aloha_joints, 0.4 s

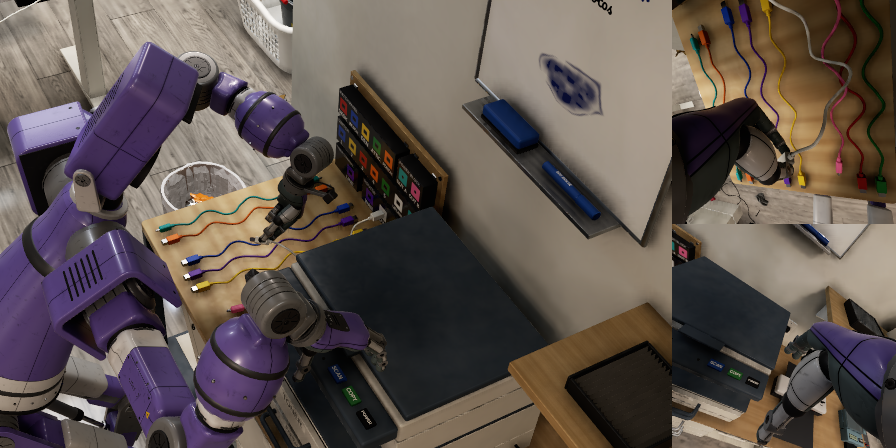R joints 62 87 31 99 -89 115 -172, 340 -481 459, 0 0 -100, 100 0 0, 96, tips 15 -12 123, 21 106 124, 4 106 125, -13 107 122. L joints 125 29 -107 88 107 -92 88, 441 101 122, -76 -22 -61, -43 -52 74, 3, tips 11 -33 124, 16 -59 125, 7 -45 63, -10 -43 55. Torso joints 366. Base. Camera -61 -1308 1675, 30 64 -71, 92 -38 4
[2.174, 0.512, -1.874, 1.534, 1.861, -1.612, 1.538, 0.03, 0.011, -0.033, 0.124, 0.016, -0.059, 0.125, 0.007, -0.045, 0.063, -0.010, -0.043, 0.055, 1.077, 1.516, 0.542, 1.729, -1.556, 2.007, -2.998, 1.00, 0.015, -0.012, 0.123, 0.021, 0.106, 0.124, 0.004, 0.106, 0.125, -0.013, 0.107, 0.122, 0.366, 0.000, 0.000, 0.000]

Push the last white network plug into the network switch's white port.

[2.152, 0.592, -1.743, 1.512, 1.819, -1.515, 1.028, 0.00, 0.013, -0.048, 0.119, 0.018, -0.044, 0.120, 0.007, -0.045, 0.063, -0.010, -0.042, 0.055, 1.077, 1.513, 0.543, 1.729, -1.559, 2.009, -2.999, 1.00, 0.015, -0.012, 0.123, 0.021, 0.106, 0.124, 0.004, 0.106, 0.125, -0.013, 0.107, 0.122, 0.366, 0.000, 0.000, 0.000]
